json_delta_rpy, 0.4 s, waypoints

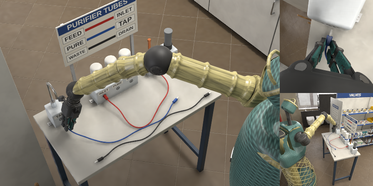R 992 -35 63, 23 25 -94, -53 -78 -33, 15. Camera 187 924 1707, 25 -59 -77, -93 -36 -3

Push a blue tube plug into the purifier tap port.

{"arm": {"position": {"x": 15.4, "y": -7.1, "z": -1.1}, "rotation": {"roll": 0.2, "pitch": -0.4, "yaw": 0.1}, "grip": 0.00}}
